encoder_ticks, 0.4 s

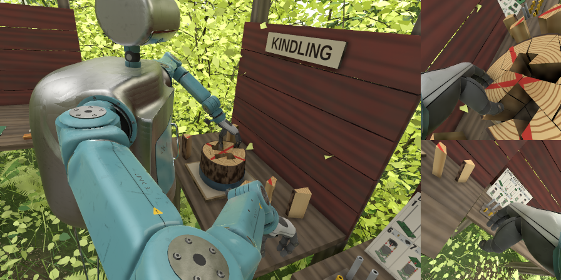R joints 91 56 -112 126 37 -55 71, 436 -189 977, 0 -2 -100, 95 32 0, 39, tips 15 20 125, 21 74 126, 4 73 125. L joints 79 99 -110 126 38 -31 50, 345 410 945, 0 -1 -100, -100 10 0, 49, tips 15 -14 124, 21 -78 126, 4 -78 125. Torso joints 387. Base. Camera 252 -592 1487, 0 89 -46, 100 4 8
3087,2681,779,3476,2471,1421,2852,39,15,20,125,21,74,126,4,73,125,2948,3169,799,3484,2483,1696,2615,49,15,-14,124,21,-78,126,4,-78,125,387,0,0,2048

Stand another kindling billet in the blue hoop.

3089,2682,780,3479,2473,1419,2851,39,16,20,125,21,74,126,4,73,125,2983,3206,830,3515,2581,1656,2528,60,15,-9,124,21,-83,126,4,-83,125,386,0,0,2048
